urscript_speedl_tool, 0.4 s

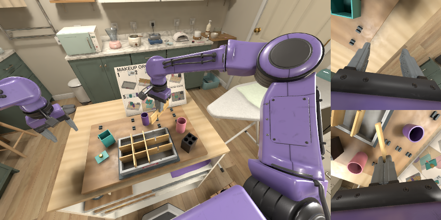R -28 415 417, 0 100 1, -84 -1 53, 4. L -415 419 279, 0 100 0, -72 0 -70, 66. Base. Camera 586, 0 71 70, 100 0 0

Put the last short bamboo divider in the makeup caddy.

speedl(in_tool([0.204, -0.062, 0.024, 0.00, 0.01, -1.44]), a=5) # right
rq_move(255) # right
speedl(in_tool([0.000, 0.000, 0.000, 0.00, 0.00, 0.00]), a=5) # left
rq_move(75) # left
set_base([0.000, 0.000, 0.000])
